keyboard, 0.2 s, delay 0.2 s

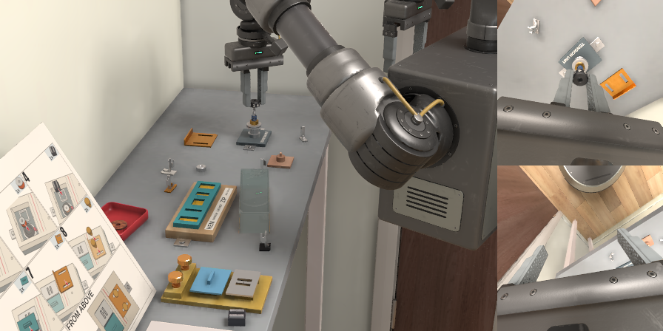R 302 511 1556, 0 100 0, -61 0 -79, 110. L 8 611 1603, 0 100 0, -92 0 -38, 22. Base. Camera 1562, 0 43 90, 100 1 0

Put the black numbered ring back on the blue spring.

L> f8 x22
